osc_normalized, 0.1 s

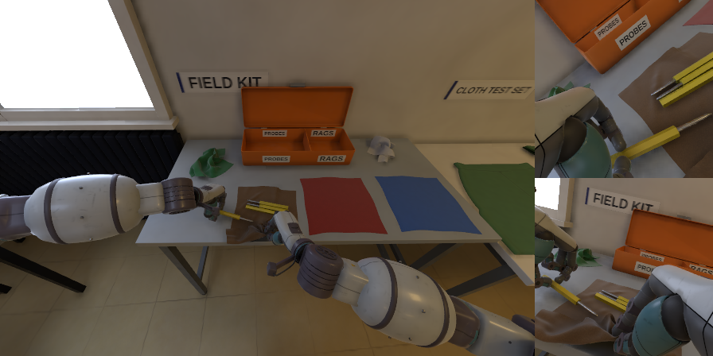R 525 -11 859, 30 37 -88, 95 0 32, 0, tips 20 48 154, 31 63 155, 6 63 154. L 622 186 838, -1 0 -100, -98 22 1, 1, tips 25 -42 133, 27 -70 136, 8 -55 79. Base. Head 0 45. Camera 197 0 1447, 71 0 -71, 0 -100 0

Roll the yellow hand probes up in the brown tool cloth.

[-0.013, 0.002, -0.006, -0.017, -0.020, -0.005, 1.00, 0.000, 0.000, 0.000, 0.000, 0.000, 0.000, 0.000, 0.000, 0.000, 0.000, 0.000, 0.000, 0.000, 0.000, 0.000, 1.00, 0.000, 0.000, 0.000, 0.000, 0.000, 0.000, 0.000, 0.000, 0.000, 0.000, 0.000, 0.000, 0.000, 0.000]
